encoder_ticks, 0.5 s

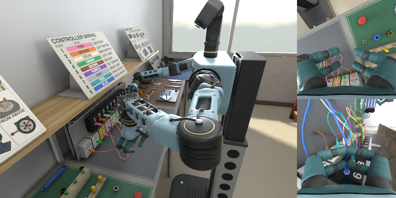R joints 57 41 -63 52 135 -78 -98, 562 -184 145, 1 91 -42, 0 42 91, 0, tips 19 -5 109, 19 7 109, -19 7 108, -19 -7 109. L joints 109 93 -116 135 84 -86 -71, 329 329 172, 0 0 -100, 39 92 0, 26, tips 19 21 109, 19 -21 109, -19 -21 109, -19 21 109. Torso joints 736. Base. Camera 104 809 660, 27 -86 -44, -96 -28 -4
2692,2516,1328,2642,3587,1166,934,0,19,-5,109,19,7,109,-19,7,108,-19,-7,109,3288,3111,732,3584,3009,1072,1244,26,19,21,109,19,-21,109,-19,-21,109,-19,21,109,736,0,0,2048

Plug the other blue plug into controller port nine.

2625,2648,1354,2832,3610,1211,964,27,19,-21,109,19,21,109,-19,22,109,-19,-22,109,3289,3115,733,3588,3008,1070,1245,27,19,21,109,19,-21,109,-19,-20,109,-19,21,109,736,0,0,2048
